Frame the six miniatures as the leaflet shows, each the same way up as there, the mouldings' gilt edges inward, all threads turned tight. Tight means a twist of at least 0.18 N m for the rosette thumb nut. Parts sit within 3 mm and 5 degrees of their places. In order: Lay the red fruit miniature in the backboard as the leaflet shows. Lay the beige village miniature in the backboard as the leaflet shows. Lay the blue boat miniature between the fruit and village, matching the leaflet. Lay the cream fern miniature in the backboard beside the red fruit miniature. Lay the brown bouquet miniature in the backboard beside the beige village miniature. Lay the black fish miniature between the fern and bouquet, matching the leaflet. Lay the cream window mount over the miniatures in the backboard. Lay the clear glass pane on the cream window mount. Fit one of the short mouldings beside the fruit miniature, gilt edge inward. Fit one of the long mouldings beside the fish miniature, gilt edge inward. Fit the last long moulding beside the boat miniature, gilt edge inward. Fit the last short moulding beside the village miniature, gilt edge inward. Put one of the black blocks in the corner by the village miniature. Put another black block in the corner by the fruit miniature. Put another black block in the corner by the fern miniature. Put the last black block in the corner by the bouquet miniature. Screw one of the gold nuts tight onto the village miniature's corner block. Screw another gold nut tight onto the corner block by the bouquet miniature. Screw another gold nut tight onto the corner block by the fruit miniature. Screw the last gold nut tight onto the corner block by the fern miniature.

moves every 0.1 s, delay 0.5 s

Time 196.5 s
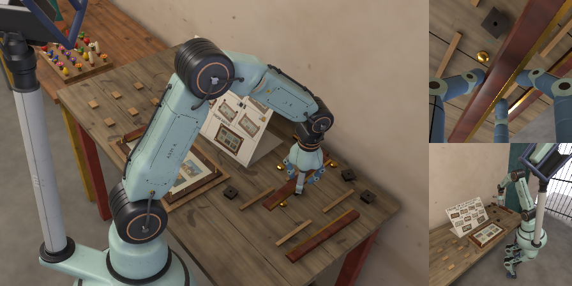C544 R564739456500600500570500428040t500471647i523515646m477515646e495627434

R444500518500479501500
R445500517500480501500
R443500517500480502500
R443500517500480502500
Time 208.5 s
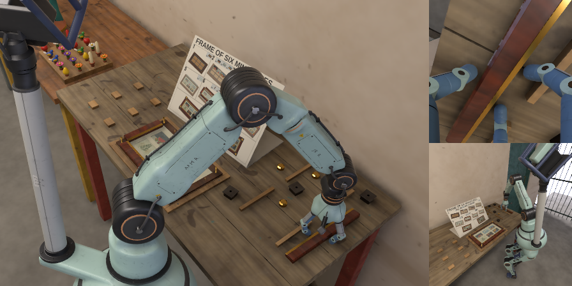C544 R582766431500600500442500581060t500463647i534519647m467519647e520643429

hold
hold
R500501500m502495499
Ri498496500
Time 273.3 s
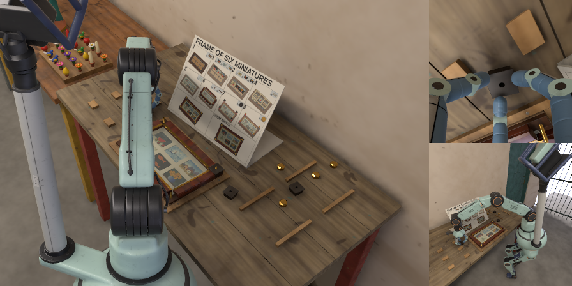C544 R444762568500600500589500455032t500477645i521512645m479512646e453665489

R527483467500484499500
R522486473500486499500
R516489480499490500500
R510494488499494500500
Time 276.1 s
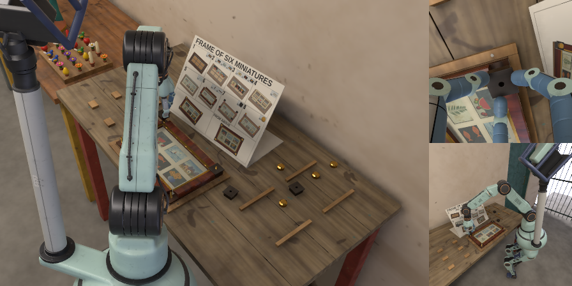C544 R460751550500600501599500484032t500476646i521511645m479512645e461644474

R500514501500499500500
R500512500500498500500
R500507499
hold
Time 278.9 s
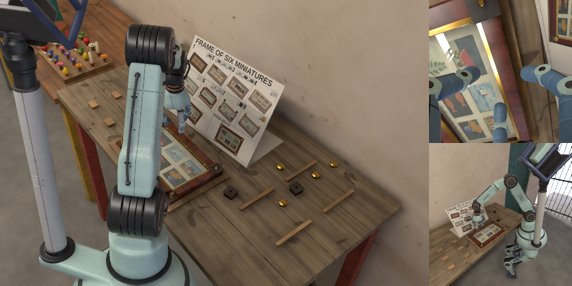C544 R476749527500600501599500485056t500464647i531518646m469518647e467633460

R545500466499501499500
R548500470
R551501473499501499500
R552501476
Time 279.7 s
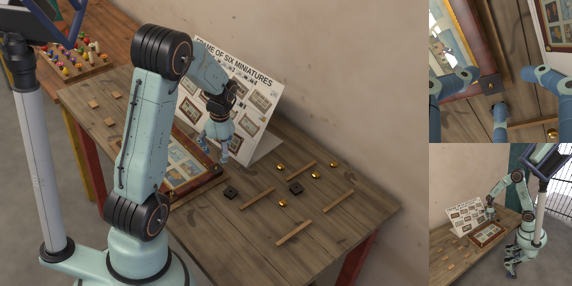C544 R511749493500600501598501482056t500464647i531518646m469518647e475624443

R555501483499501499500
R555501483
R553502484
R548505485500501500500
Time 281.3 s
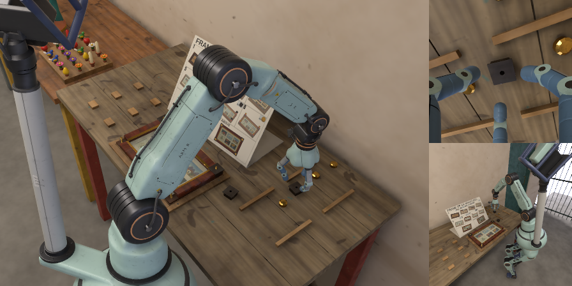C544 R569755471500600500598500479056t500464647i531518646m469518647e507638444

R500505500
R500503500
R500502500
hold
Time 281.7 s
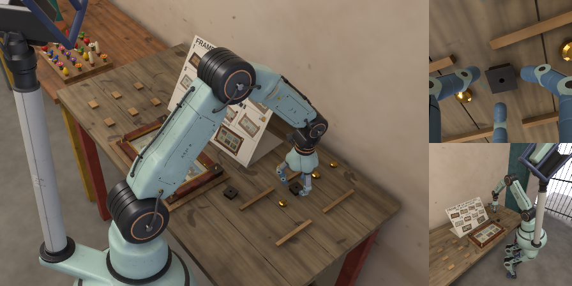C544 R569760471500600500598500478056t500464647i531518646m469518647e509640445

hold
hold
Rt500506500i496498500m504498500
hold
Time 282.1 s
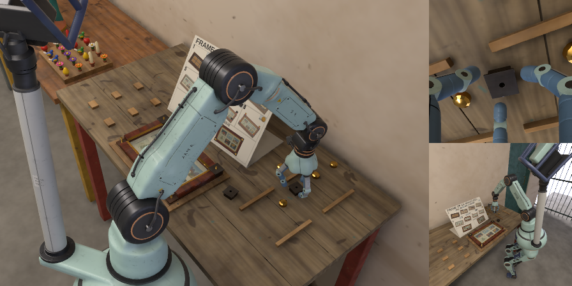C544 R569763471500600500597500478056t500464647i531518646m469518647e510642446

Rt500506500i496498500m504498500
Rt500506500i496498500m504498500
Rt500506500i496498500m504498500
Rt500506500i496498500m504498500
Rt500502499i499499500m501499500
Rt500505498i495497498m505497498
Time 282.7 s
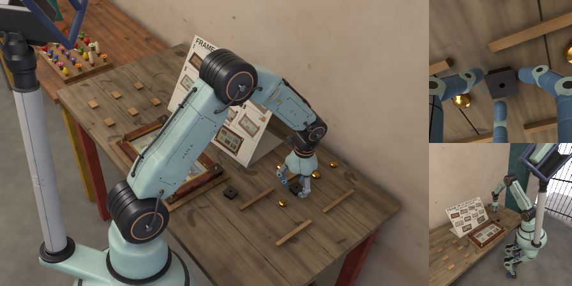C544 R569763471500600500597500478048t500469647i528516646m472516646e510642446

Rt500506497i493496497m507495497
Rt500507498i492495497m508495497
Ri494496498m506496498
Rt500503499i494497498m506497498
Rt500503499i493496498m507496498
Rt500504498i492495497m508495497
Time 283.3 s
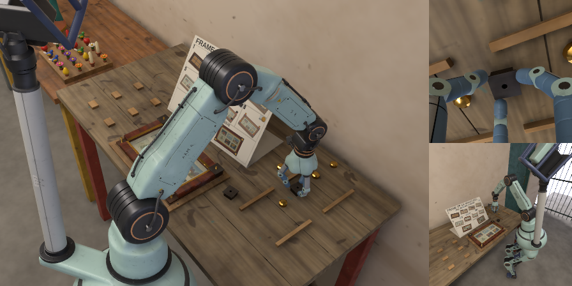C544 R569762471500600500597500478040t500474647i525515647m475515647e510642446

Rt500505498i491495497m509495497
R499496500
R499486500
R495473502
R486463504
R471468509500499500500
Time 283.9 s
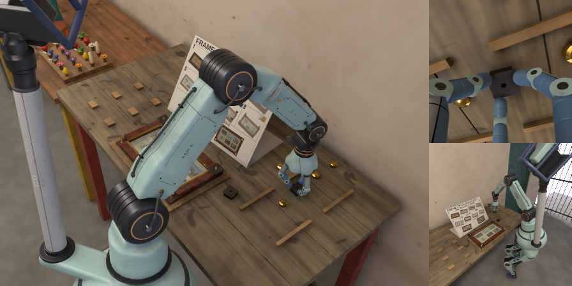C544 R569762471500600500597500478032t500479645i523513645m478513646e510642446

R456483515
R446494519499499500500
R444497519
R444497519500499501500
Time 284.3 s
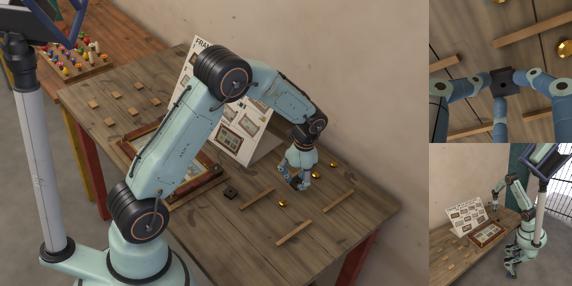C544 R567754472500600500597500478032t500479645i522513646m478513646e507638444

R444497519
R443498519500499501500
R444498519500498501500
R444498519
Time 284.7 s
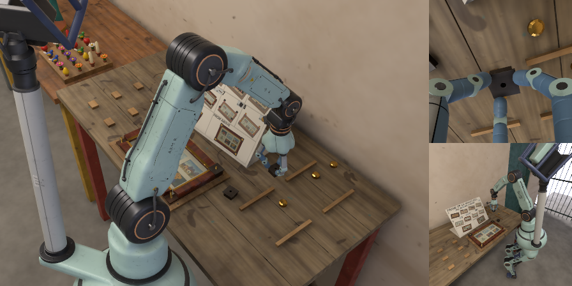C544 R548747479501600499598499479032t500479645i522513646m478513646e493630443

R444498518
R443497519500499501500
R444497519
R443498519500499501500
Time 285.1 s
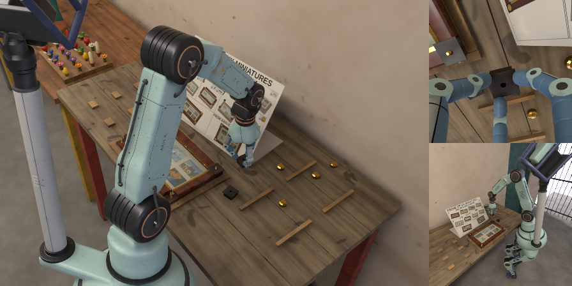C544 R524746488501600499598499480032t500479645i522513646m478513646e481625441

R443498520
R444497520501499501500
R444498519
R443498519500499501500
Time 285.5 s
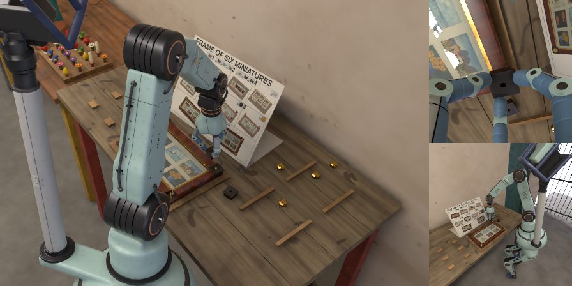C544 R500745496501600499598498482032t500479645i522513646m478513646e472622440

R444497520
R443498520500499501500
R443498519500498501500
R443498519
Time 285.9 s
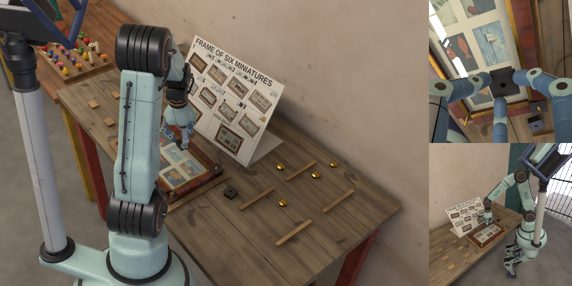C544 R475744505502600500599498484032t500479645i522513646m478513646e466622441

R445498519
R453498517500499501500
R464499513
R477499508
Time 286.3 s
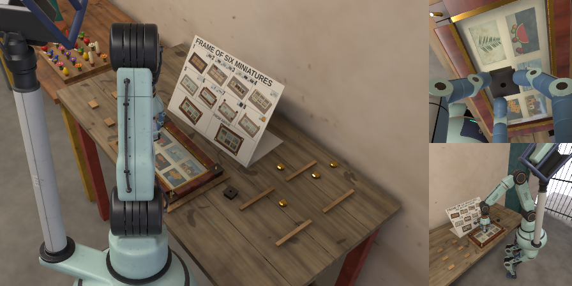C544 R451743514502600499599498485032t500479645i522513646m478513646e461624447

R491500503
hold
R501500500500500501500
hold
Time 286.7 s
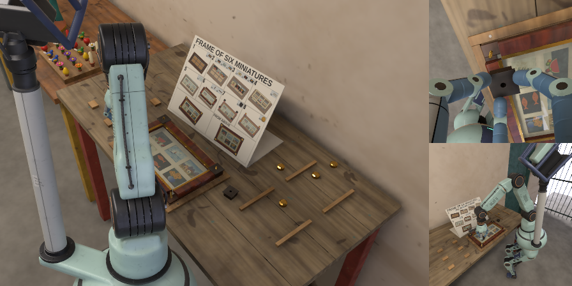C544 R429742522502600499599498487032t500479645i522513646m478513646e453628455

hold
R500509500
R499517500
R499520501501501501500
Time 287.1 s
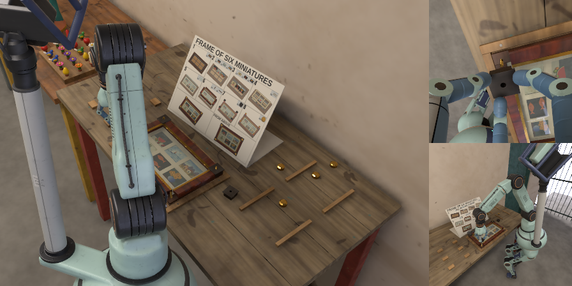C544 R425742523501600499599499487032t500479645i522513646m478513646e450630457

R499519500
R500514500
R500509500
R500504500
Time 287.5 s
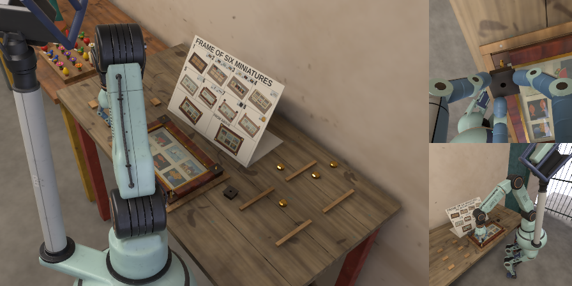C544 R425744523501600499599499487032t500479645i522513646m478513646e450630457

hold
hold
R500505500
R499511500
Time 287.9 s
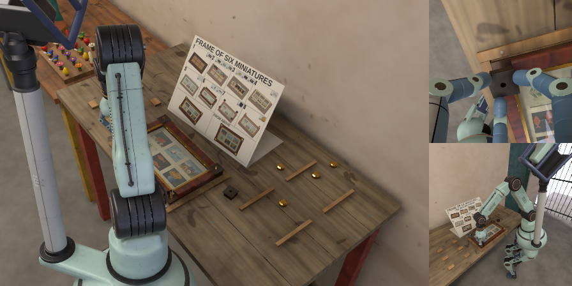C544 R425751523500600500599500486032t500479645i522513646m478513646e449633461

R500514500500499500500
R500512500500498500500
R501507500
hold
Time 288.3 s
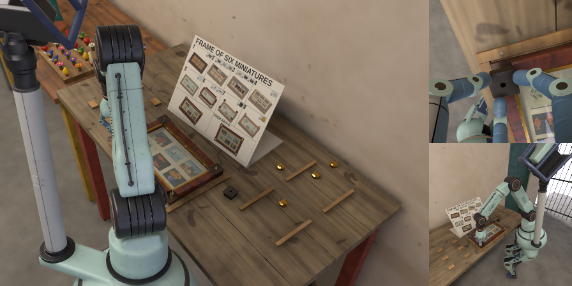C544 R425752523500600500599500486032t500479645i522513646m478513646e449633461

hold
hold
Rt500504498i493496497m507496497
Rt500498500i498499499m502499499
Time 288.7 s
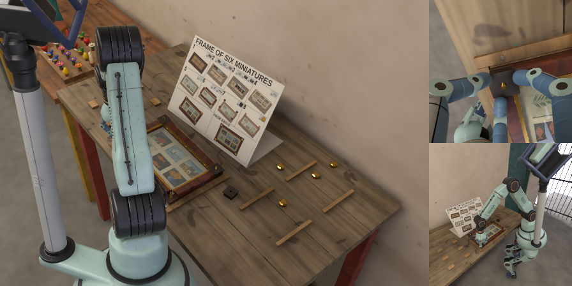C544 R425757523500600500599500488032t500479645i522513646m478513646e448635464

Rt500492501i504503501m496503501
Rt500490501i506504501m494504501
Rt500490501m493505501
Rt500493501m496502501
Rt500498500
Rm499501500
Rt500501500m499501500
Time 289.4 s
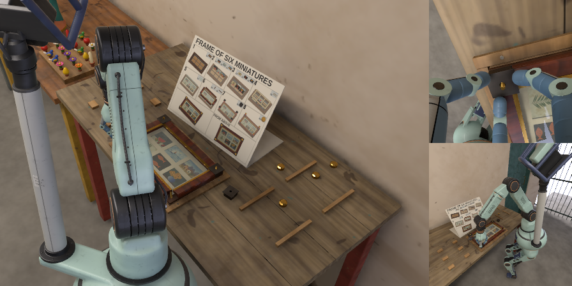C544 R425757523500600500599500488033t500476645i522512645m478512645e448635464

Rt500501500
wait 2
R500488500
R500475500
R500472500
R500477500
R499486500
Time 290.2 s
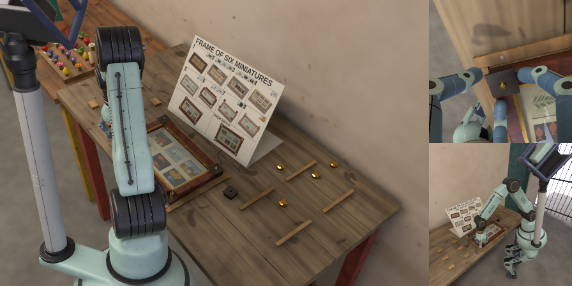C544 R425757523500600500599500488048t500468647i528516646m472516646e448635464

hold
hold
hold
B496501498
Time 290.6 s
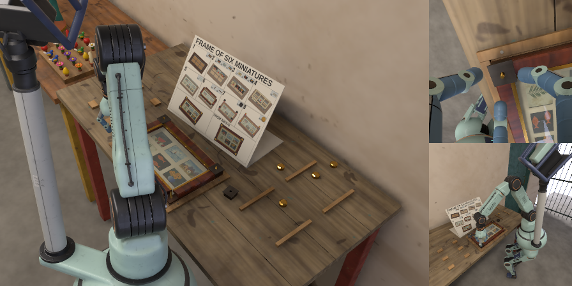C544 R425749523500600500599500488049t500468647i528516646m472516646e449632460

B484504492
B469508485
B457511480
B453512479
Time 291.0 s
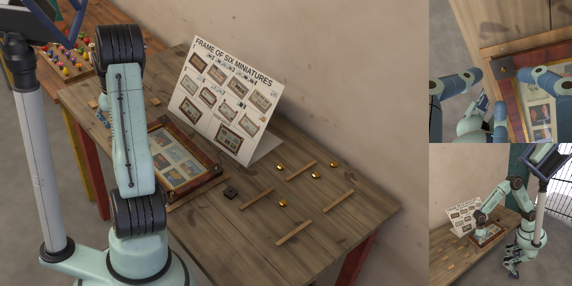C544 R425746523500600500599500488049t500468647i528516646m472516646e450631458

B458511480
R501500501 B470508485
B487503493
hold
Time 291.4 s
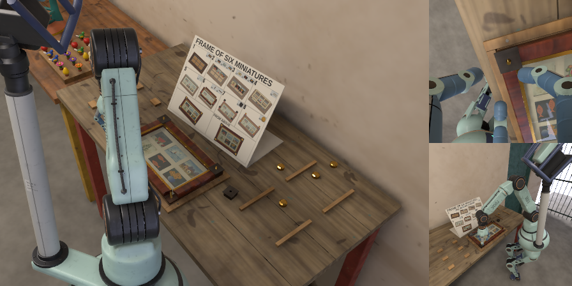C544 R423746517500600500599500485049t500468647i528516646m472516646e447631453

hold
hold
hold
hold
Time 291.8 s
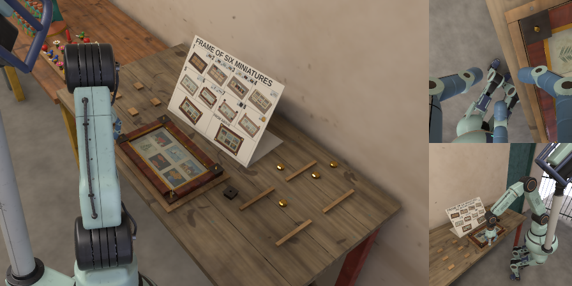C544 R418746504500600501598500479049t500468647i528516646m472516646e439631438

hold
R512501496500494500500t500496500i503502500m497502500
R525502491500487500500
R538503486500481500500t500497500
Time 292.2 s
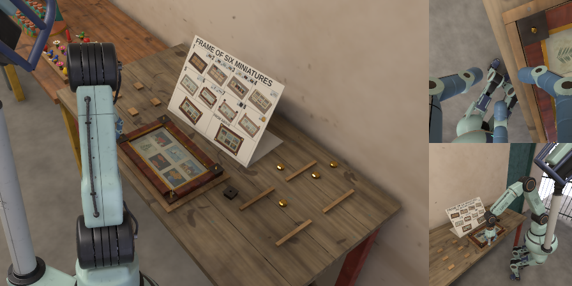C544 R419746505500600500598500479049t500468647i528516646m472516646e439631438

R546504483500476500500m499500500
R550505482500474500500
R551505482500473499500
R551505481500473499500
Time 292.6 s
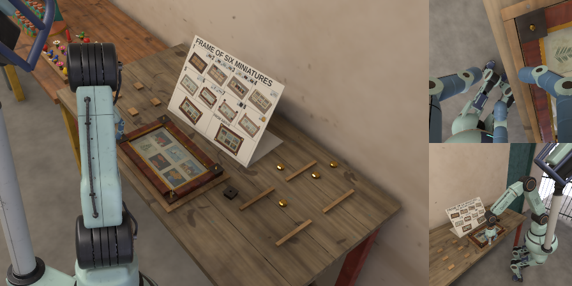C544 R422746504500600500599500486052t500466647i529517647m470517647e440631438

R550504481500473499500
R550504482500473499500
R551505482500473499500
R551505482500473499500
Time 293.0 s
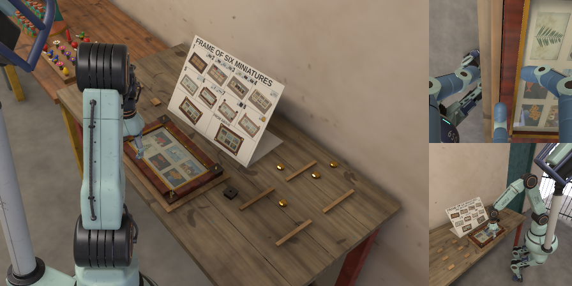C544 R443748496499600500598501522056t500464647i531518647m469518647e447627432

R551505481500474499500
R551505481500474499500
R551505482500473499500
R551505482500472499500
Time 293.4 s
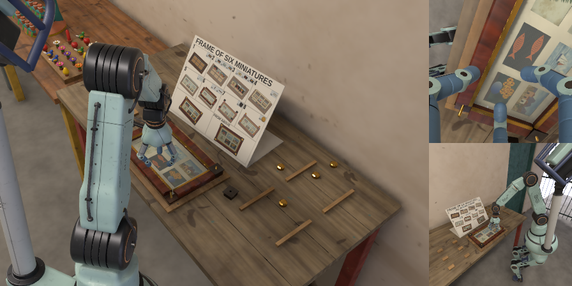C544 R464750487499600500581500559056t500464647i531518647m469518647e453625427

R551505482499473499500
R549504483499474498500
R547504484500475498500
R537503487500481499500
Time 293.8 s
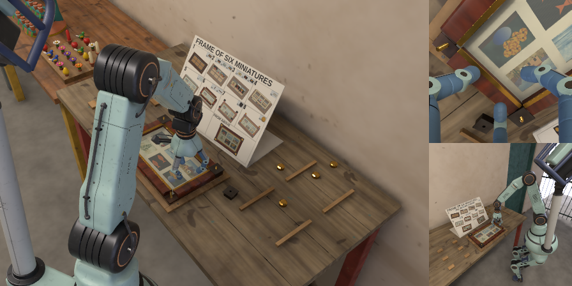C544 R486752478499600501552500586056t500464647i531518647m469518647e460626425

R526503491500486499500
R513502496
R504500499
hold
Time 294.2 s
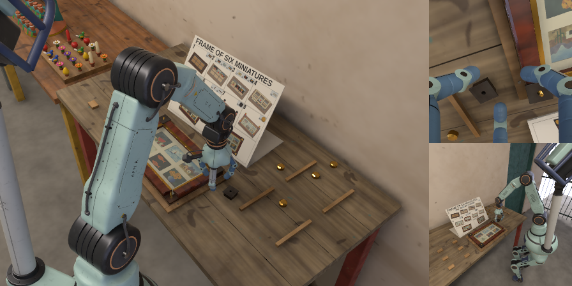C544 R508754470499600500514500599056t500464647i531518647m469518647e468628425

hold
R500509501500498500500
R501517501500497500500
R501516500500497500500
